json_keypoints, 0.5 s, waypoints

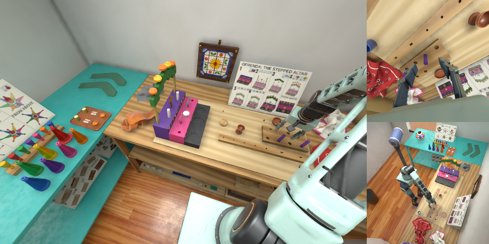R 545 -226 138, 24 -11 -96, 40 92 0, 69. Base. Camera -9 158 752, 59 19 -79, 30 -95 0
{"arm": {"points": [515.4, -212.9, 253.8, 526.6, -266.7, 138.1, 562.5, -184.9, 138.1]}, "base": [0.0, 0.0, 0.000]}

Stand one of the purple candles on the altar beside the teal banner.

{"arm": {"points": [530.1, -229.7, 196.9, 541.8, -284.0, 81.5, 578.2, -202.4, 81.4]}, "base": [0.0, -0.1, 0.000]}
